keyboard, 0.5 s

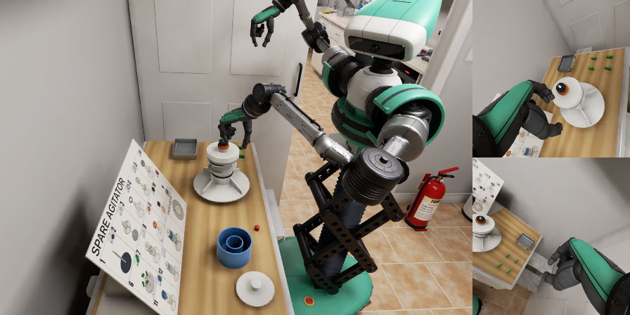R 110 287 1226, 0 100 0, -100 0 -8, 7, tips 15 31 124, 15 62 125, 6 44 75, -10 40 66, -21 39 59. L 30 494 834, 0 100 -1, 78 0 -63, 53, tips 15 -13 124, 23 -81 125, 6 -81 125, -10 -40 66, -22 -39 60. Base. Camera 751, 3 56 83, 100 -6 0

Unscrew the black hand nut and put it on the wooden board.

L> a36 f17 w61 e19 x1
